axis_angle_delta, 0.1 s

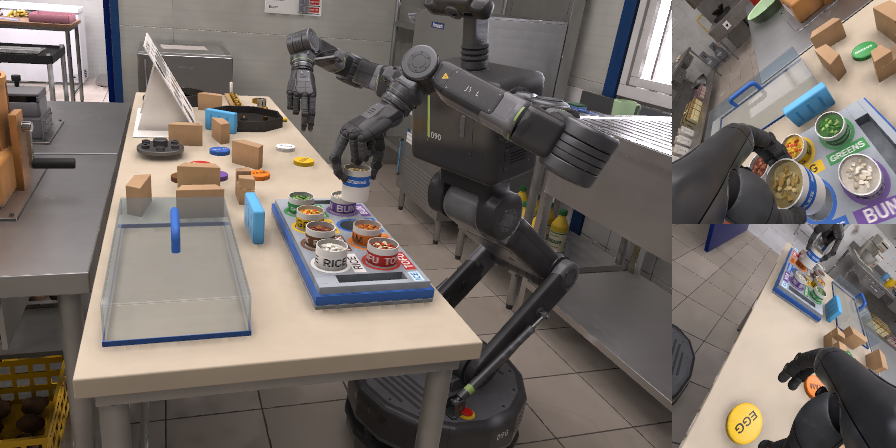R 299 -339 116, -1 0 -100, 50 87 0, 65, tips 15 7 125, 24 87 126, 6 87 126, -9 40 66, -22 39 59. L 499 147 138, 0 0 -100, -97 25 0, 44, tips 15 -16 124, 24 -76 125, 6 -75 125, -10 -43 55, -22 -41 51. Base. Camera 1167 975 457, -56 -74 -37, -81 58 8

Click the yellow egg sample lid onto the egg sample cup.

right position: 0.0 0.0 0.0; gripper: 6.5; thumb: 0.0 0.0 0.0; index: 0.0 0.0 0.0; middle: 0.0 0.0 0.0; ring: 0.0 0.0 0.0; little: 0.0 0.0 0.0
left position: 0.6 0.9 -2.3; rotation: 0.07 -0.21 0.97 1.2; gripper: 3.0; thumb: 0.2 -2.7 -0.6; index: -0.1 1.3 -0.3; middle: 0.0 1.4 -0.4; ring: 0.0 0.0 0.0; little: 0.0 0.0 0.0
base: 0.0 0.0 0.0
